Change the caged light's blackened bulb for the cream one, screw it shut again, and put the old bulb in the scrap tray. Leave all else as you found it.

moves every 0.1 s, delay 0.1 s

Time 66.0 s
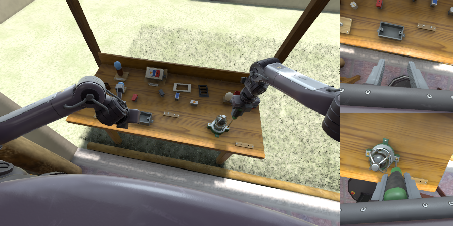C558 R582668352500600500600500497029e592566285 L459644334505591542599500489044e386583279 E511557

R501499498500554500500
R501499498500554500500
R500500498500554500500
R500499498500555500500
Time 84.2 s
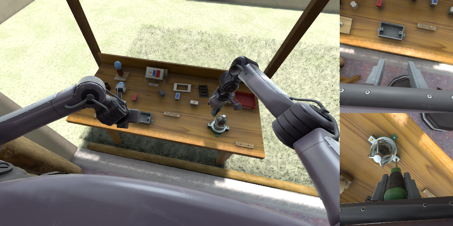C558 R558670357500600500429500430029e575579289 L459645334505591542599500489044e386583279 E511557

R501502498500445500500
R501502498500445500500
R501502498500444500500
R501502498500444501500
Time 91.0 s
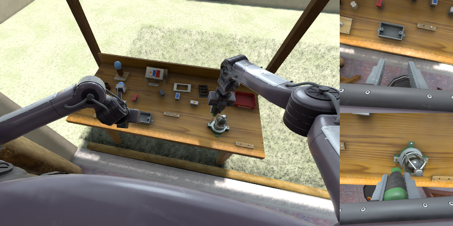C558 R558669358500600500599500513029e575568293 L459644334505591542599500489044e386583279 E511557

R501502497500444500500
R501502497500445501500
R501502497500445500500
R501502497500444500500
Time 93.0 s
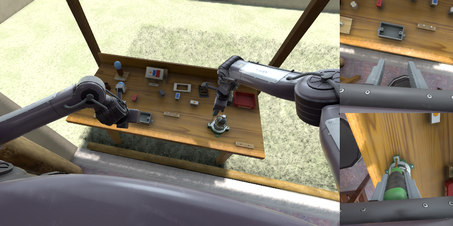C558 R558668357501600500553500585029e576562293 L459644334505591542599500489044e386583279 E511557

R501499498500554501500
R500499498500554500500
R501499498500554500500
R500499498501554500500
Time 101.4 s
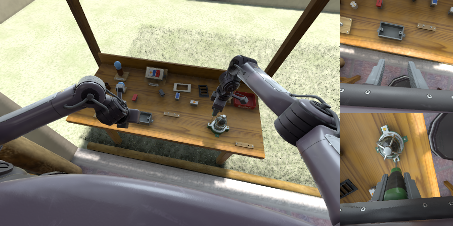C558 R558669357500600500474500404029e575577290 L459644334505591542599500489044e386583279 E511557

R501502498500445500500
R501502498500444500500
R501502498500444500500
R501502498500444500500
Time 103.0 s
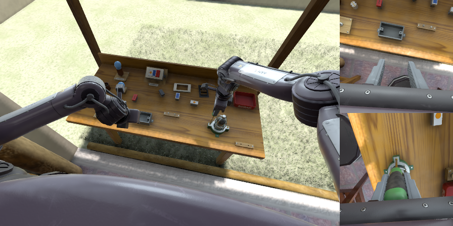C558 R558669357500600500519500598029e575562294 L459644334505591542599500489044e386583279 E511557

R501502498500448500500
R501502498500467500500
hold
hold
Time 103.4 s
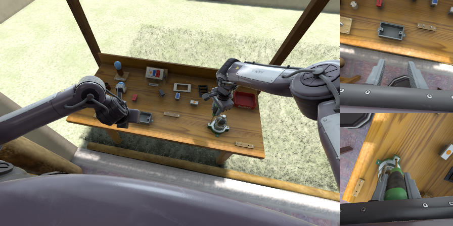C558 R558669357501600500461500592029e573557295 L459644334505591542599500489044e386583279 E511557

hold
R502499497
R502496497500502501500
R501496498500520500500
R500497498500539500500
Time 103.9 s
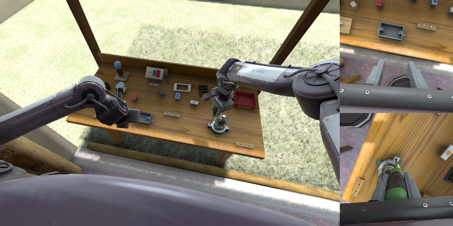C558 R558669357500600500462500592029e574556295 L459644334505591542599500489044e386583279 E511557

R501499497500547500500
R502499498500548500500
R501499498500548500500
R501499499501548500500
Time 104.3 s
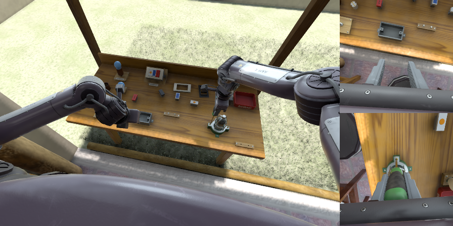C558 R558668357500600500526500596029e575561294 L459644334505591542599500489044e386583279 E511557

R501499498501548500500
R501499498500548500500
R500499498500548500500
R500501498500544500500
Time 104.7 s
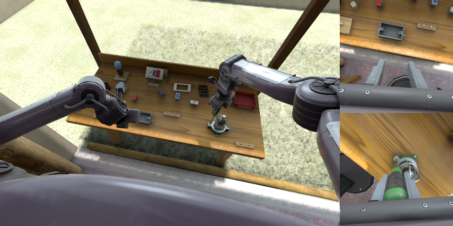C558 R558668357500600500589500545029e576566292 L459644334505591542599500489044e386583279 E511557

R501502498500527500500
R501504497500505500500
R501503497500479500500
R501503497500457500500
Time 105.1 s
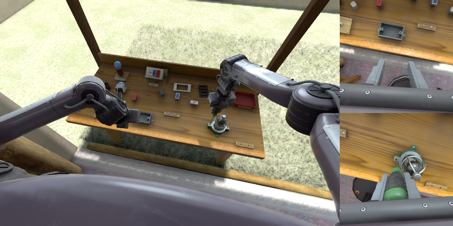C558 R558669357500600500598500520029e576567293 L459644334505591542599500489044e386583279 E511557

R501503498500446500500
R501502498500445500500
R501502498500445500500
R501502497500448500500
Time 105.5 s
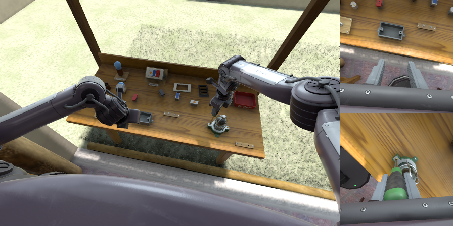C558 R558669357500600500564500577029e575564294 L459644334505591542599500489044e386583279 E511557

R501502497500468500500
R501502497500488500500
hold
hold
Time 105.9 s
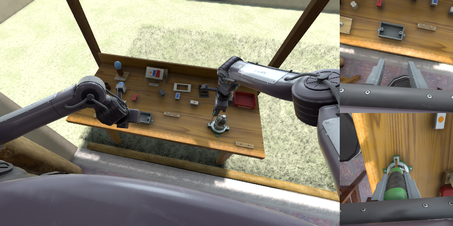C558 R558669357500600500521500598029e575561294 L459644334505591542599500489044e386583279 E511557

R500495498
R499487498
R495480499
R492477498501500500500
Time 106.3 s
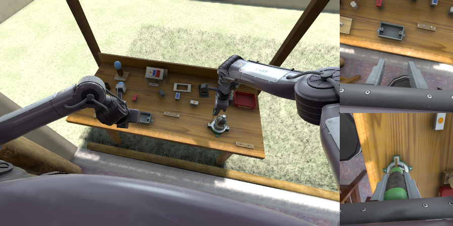C558 R557666357500600500520500598029e576557294 L459644334505591542599500489044e386583279 E511557

R494471493502502500500
R499465487505504501500
R510464477508506501500
R521466469510508502500e559483467
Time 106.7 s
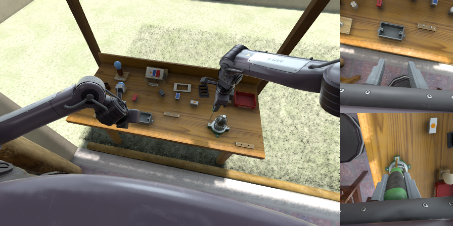C558 R555653353500600506524494597029e591547288 L459644333505591542599500489044e387583279 E511557

R526467466511508503500
R526469465511508503500
R525473463511509503500
R526478462512510504500
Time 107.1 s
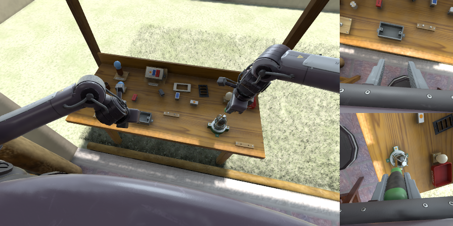C558 R564639341498598521535481592029e609542273 L459644334505591542599500489044e385583279 E511557

R527483461513510505500
R529487459513510505500
R530494458513509506500
R530499458514509507500
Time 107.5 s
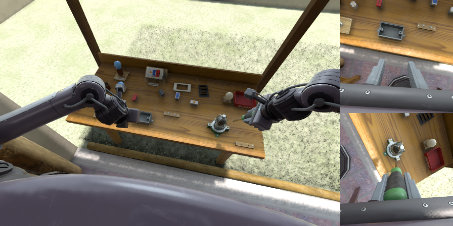C558 R577631325497591540550466580029e626544243 L459644334505591542599500489044e386583279 E511557

R529503459513509507500
R527507462512509507500
R522507470510507505500
R515504480507505504500
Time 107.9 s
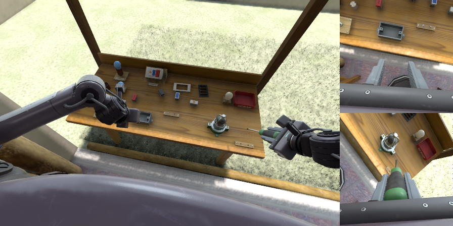C558 R589633308494581558564458564029e626552203 L459644334505591542599500489044e385583280 E511557

R507502490
R502500497501501500500
hold
hold
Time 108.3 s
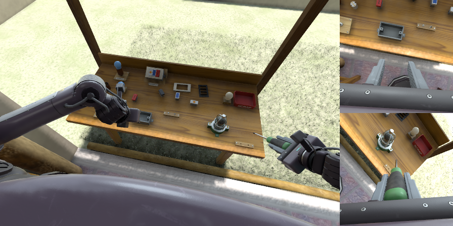C558 R593634302495577564569456558029e622552191 L459644335505591542599500489044e386583280 E511557

hold
B502499494
B506498484
R500500500 B511497473
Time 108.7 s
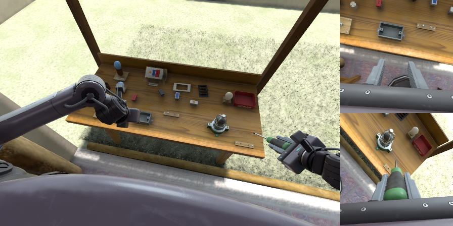C558 R593634302495577564569456558029e622552191 L459644334505591542599500489044e386583280 E511557

B515496463
B519495453
B522493444
B525492437
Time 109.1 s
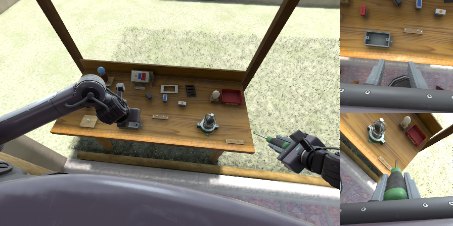C558 R593634303495577564569456558029e623552190 L460644335505591542599500489044e389583284 E511557

B527491432
B528491427
B529490424
B530490423
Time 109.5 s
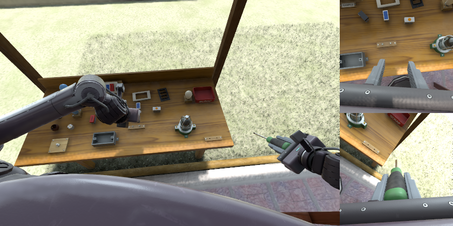C558 R593634302495577564569456558029e622552191 L459644334505591542599500489044e386583280 E511557

B530490423
B529491426
B527491430
B525491435
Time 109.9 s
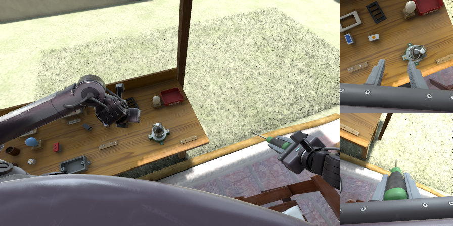C558 R593634302495577564569456558029e622552191 L459644334505591542599500489044e386583280 E511557

B523492441
B520494449
B516496458
B512497468
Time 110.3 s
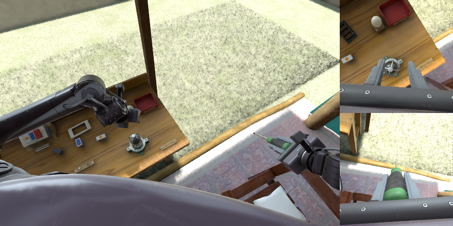C558 R593634302495577564569456558029e621552189 L459644334504591542599500489044e386583282 E511557

B508498479
B504499491
hold
hold
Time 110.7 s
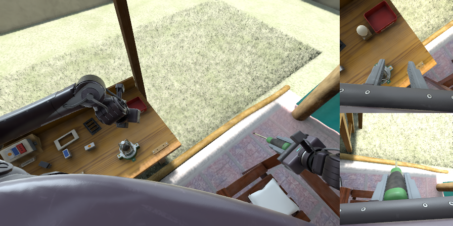C558 R593634302495577564569456558029e621552190 L459644334504591542599500490044e385583280 E511557

hold
hold
hold
L495507493499496500500e497496499
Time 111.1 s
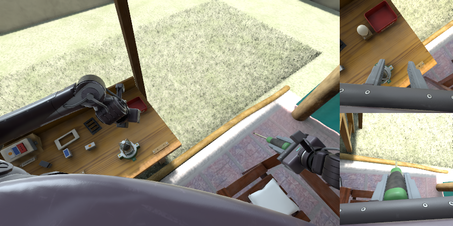C558 R593634302495577564569456558029e622552191 L459644334505591542599500489044e386583280 E511557

L489516485498491500500e493493497
L483523478498487500500e492494492
L479528474498485499500
L479531472498484499500
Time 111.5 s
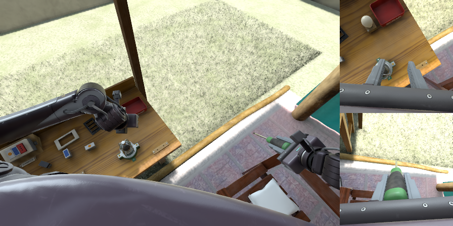C558 R593634302495577564569456558029e622552191 L455650329499592540600500501044e383581278 E511557

L480530473498484500500
L484524479499487500500
L489516485499491500500
L494508492499495500500
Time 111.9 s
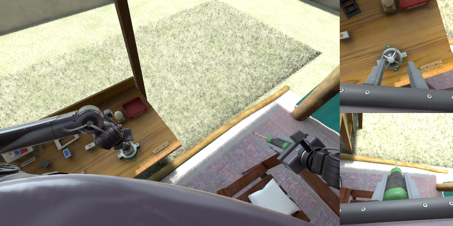C558 R593634302495577564569456558029e622552192 L447663319491593537597499524044e380579272 E511557

hold
L499500499
L499499499
L499501499500500500491
L498508502
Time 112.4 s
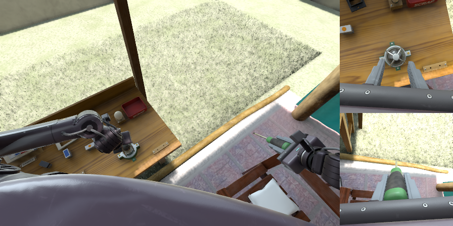C558 R593634302495577564569456558029e622552192 L445665317490593535596500529044e380579271 E511557

L497516505501500501486
L497518507
L497518506
L498515505
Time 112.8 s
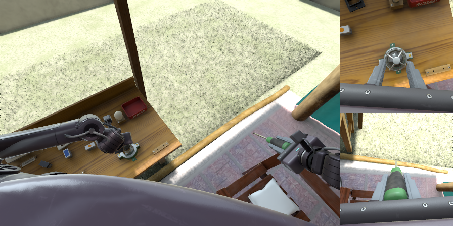C558 R593634302495577564569456558029e622552192 L444672319488593536596501529030e381581271 E511557

L498512504
L498506502
hold
hold
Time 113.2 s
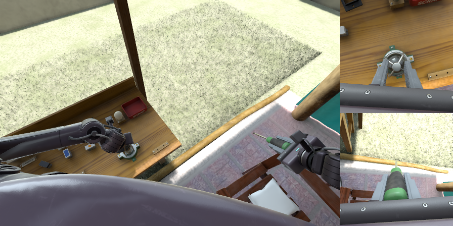C558 R593634302495577564569456558029e622552191 L444677321489593536596501529030e381582271 E511557

L500500499500501500470
hold
hold
hold
